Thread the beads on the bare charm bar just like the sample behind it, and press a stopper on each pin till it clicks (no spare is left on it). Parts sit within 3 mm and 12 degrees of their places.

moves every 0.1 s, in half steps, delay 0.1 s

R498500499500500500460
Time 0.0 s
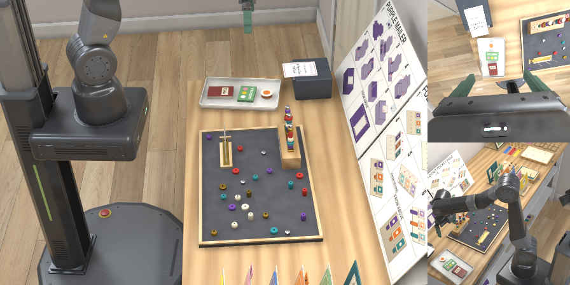C539 R514737669500600500490500400110e432638653

R492506486500500500460
R482516465500498500460
R470526442500496500460
R457534427500496500460
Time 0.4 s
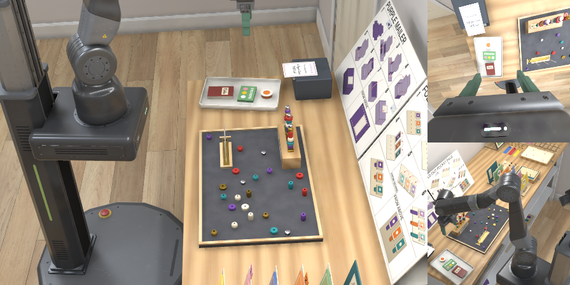C539 R511740664500600500491500400071e431637652

R450538423500496500460
R446540424500496500467
R443542427500496500500
R440544432500496500500
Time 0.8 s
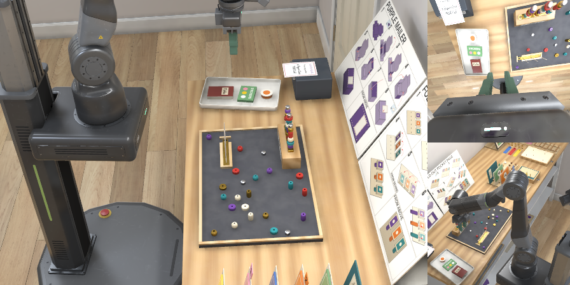C539 R500749647500600500494500400025e426636647

R440548440498494501500
R443554449
R454550461500496500500
R468542474
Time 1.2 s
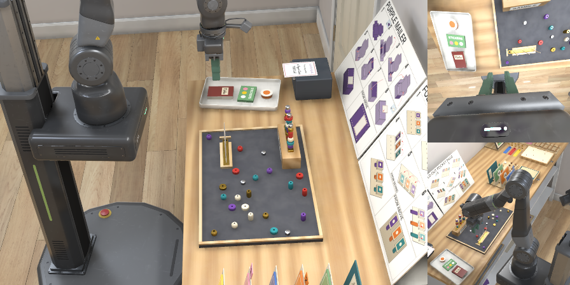C539 R488760635500600500498500400025e423635644

R482526486
R493510496
hold
hold
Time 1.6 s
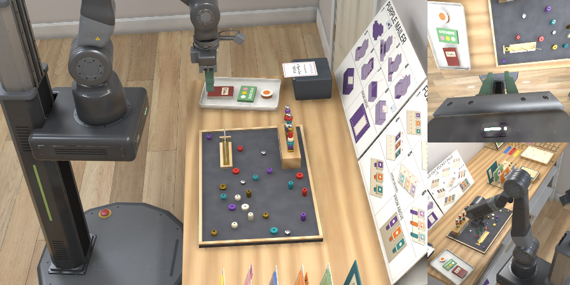C539 R484765632500600501499501400025e426636644

R497526497
R493554491
R490578486
R489592484
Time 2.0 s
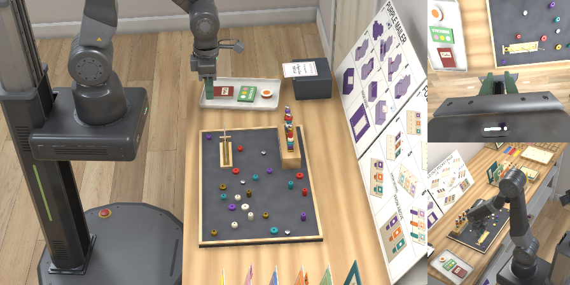C539 R484773631500600500499500400025e431637644

R488596485
R488590485
R491572488
R493550491
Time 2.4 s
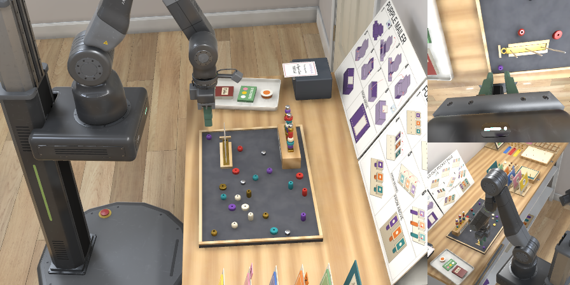C539 R481793627499600501499501400025e454646643

R495524495
R496506499
hold
hold
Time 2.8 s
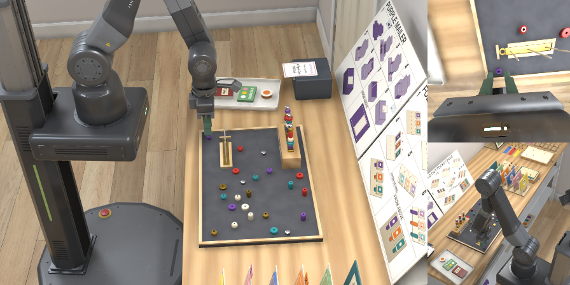C539 R480798627500600500499500400025e463650643

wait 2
R500518500
R500534500
R502532499
R500524500
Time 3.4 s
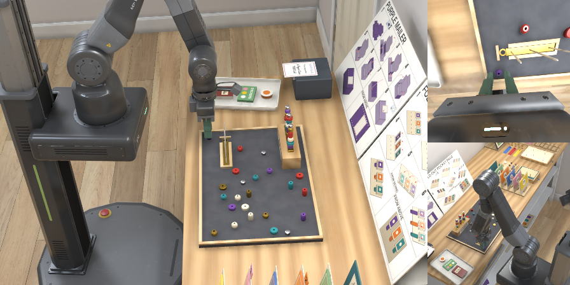C539 R481802627499600500499500400025e467654643

hold
R498502501
hold
hold
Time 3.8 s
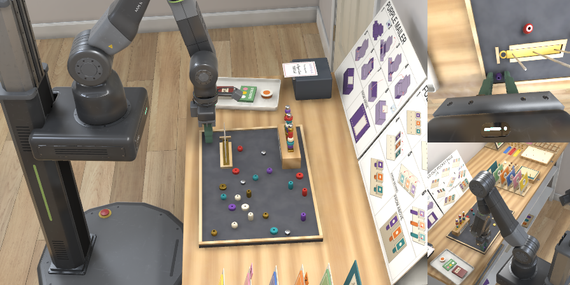C539 R481805627500600500499500400025e471656643

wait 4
R498498501499500498475
hold
hold
hold
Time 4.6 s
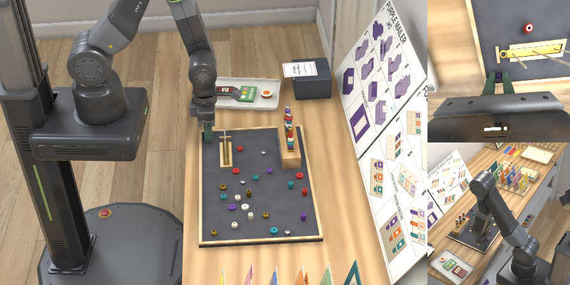C539 R481805627500600500499500400015e471656643

hold
hold
R498486499500502500500
R498464499500506500500
R498444494500514500500
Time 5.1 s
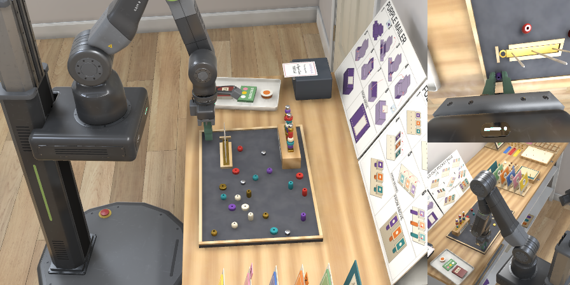C539 R481803627500600500497500400015e469655643

R503430487500524500500
R510428475500532500500
R516436460500534500500
R523450446501532502500
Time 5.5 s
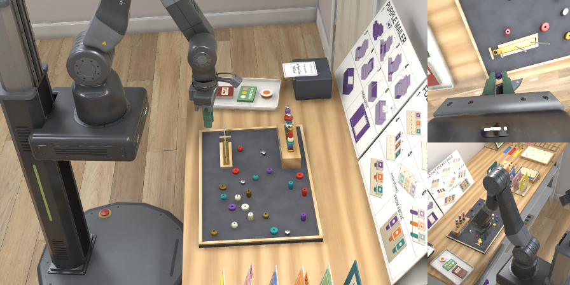C539 R482788622500600500478500402015e453645641

R526466435499532502500
R528478430498532501500
R528484430499532498500
R524488437500530500500
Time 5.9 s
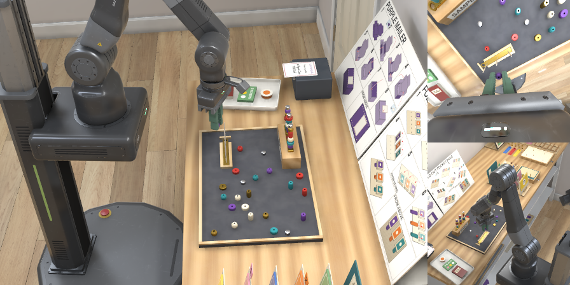C539 R488781608500600500455500411015e448643634

R519490449498522501500
R512494468498514501500
R505496488
hold
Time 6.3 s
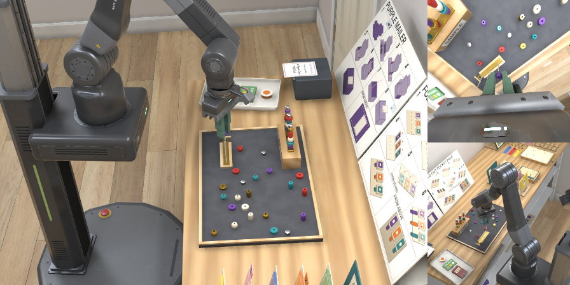C539 R492780598500600500442500419015e450644628

hold
hold
hold
R498514501
R499530502
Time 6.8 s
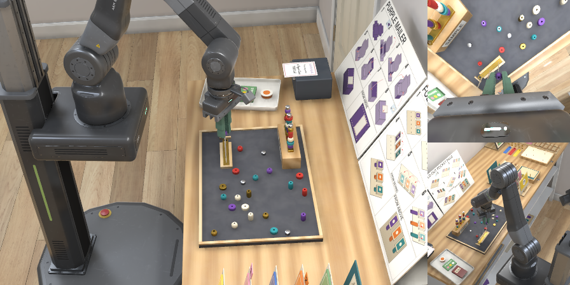C539 R493780599500600500442500419015e450644628

R499530502
R498526501
R498538501
R500554500
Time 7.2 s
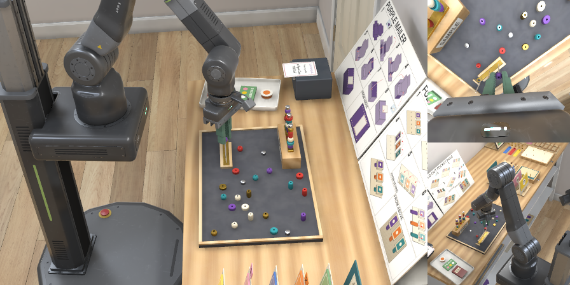C539 R492786599500600500442500419015e455647627

R501562502
R498562501
R496550501
R498534501
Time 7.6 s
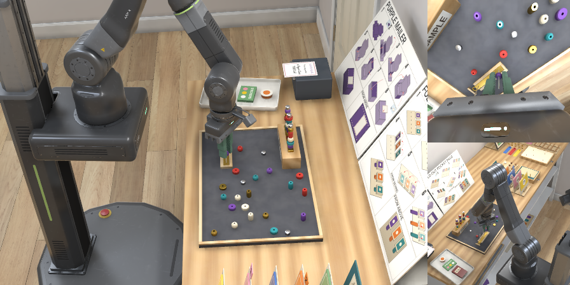C539 R493799599499600500442500419015e467655623

R498516501
hold
hold
R499500502500500500514
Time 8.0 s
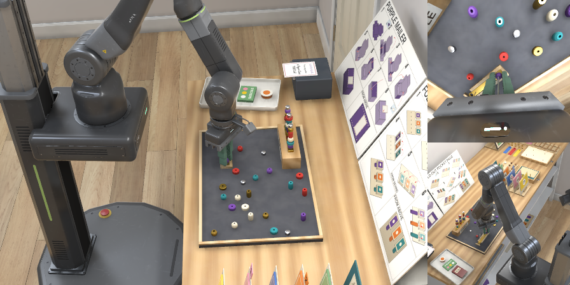C539 R492804599500600500442500419015e471658622

hold
hold
hold
R498482501
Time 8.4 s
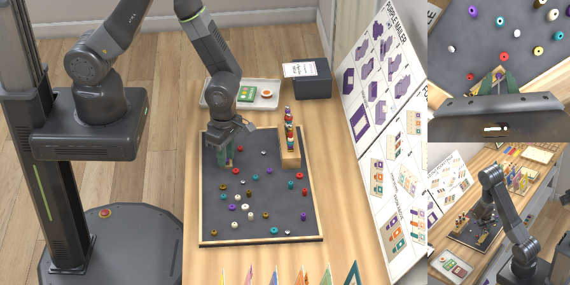C539 R492804599500600500442500419029e471659622

R498452501
R498426501
R498412501
R504420491500504500500
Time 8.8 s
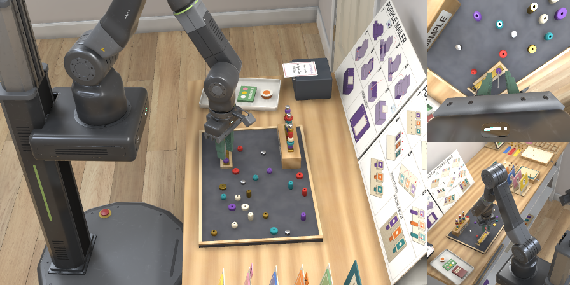C539 R492795599500600500442500419029e463652625

R511444472500508500500
R521476447500514500500
R533504423500520500500
R539520406500522500500
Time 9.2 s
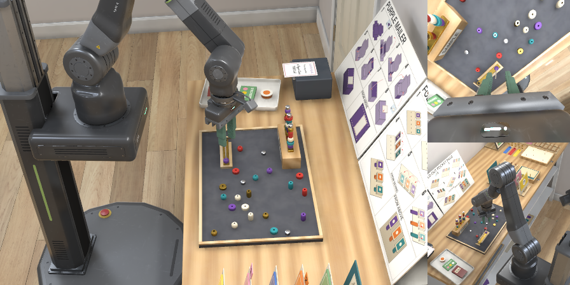C539 R495782592500600500437500422029e454647624

R539526402500522500500
R539528402500522500500
R541528402498522499500
R539528402498522499500
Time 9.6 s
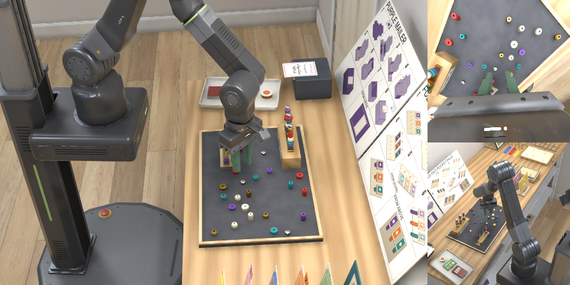C539 R504788571500600501425500434029e463656611

R538526403498522501500
R540526404500522500500
R539526406499522498500
R532522419498520499500
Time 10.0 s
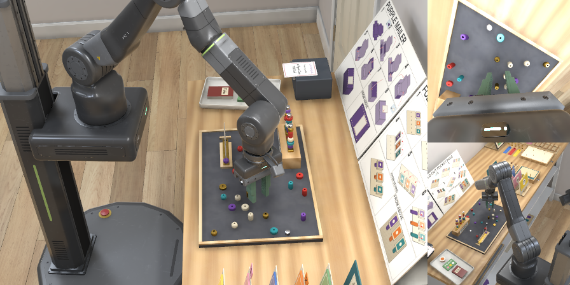C539 R514794549499600501415500448029e471669597

R525516439498514499500
R517508464498510499500
R506502486
R499498498500500500500
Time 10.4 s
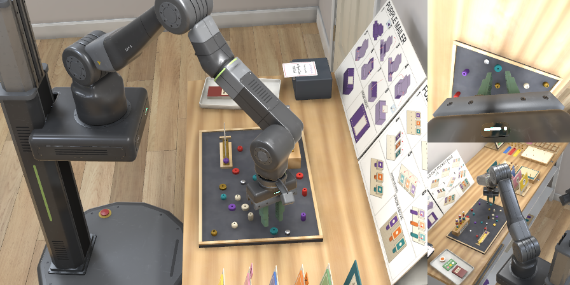C539 R520798535500600500409500459029e475679589

hold
R499498502
hold
hold
R499496504
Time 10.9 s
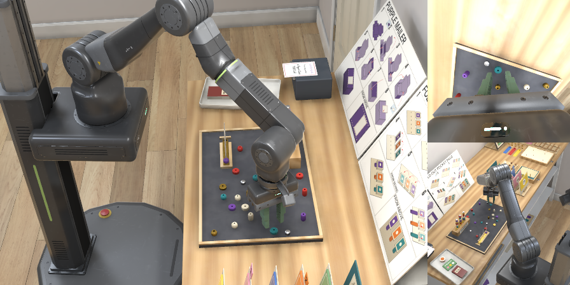C539 R520798534500600500409500459029e475679589

hold
hold
hold
R499516502
R499534502
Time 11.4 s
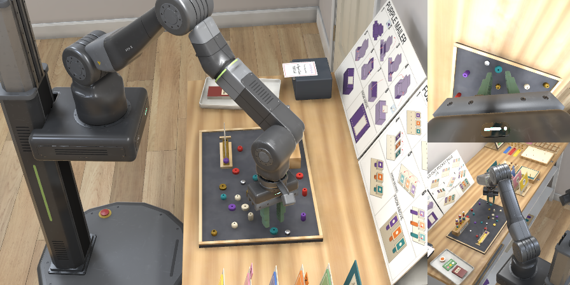C539 R520798535500600500409500459029e475679589

R499534502
R499524502
R499510502
R499502502
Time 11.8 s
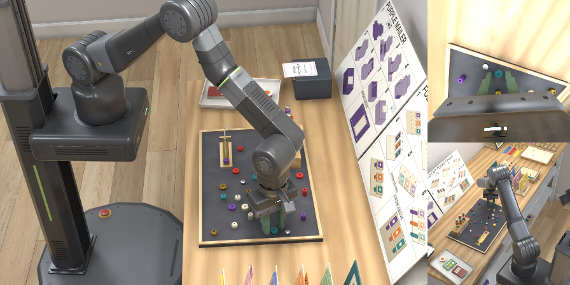C539 R520805535500600500409500459029e477683587

hold
hold
R499498502500500500471
hold
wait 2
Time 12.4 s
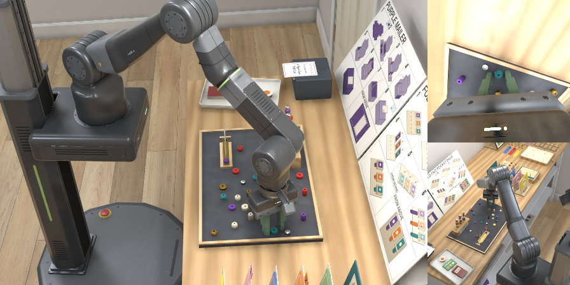C539 R520806535500600500409500459021e477683587

hold
hold
R499484502500498500500
R497462505500494500500
R488448524499488498500
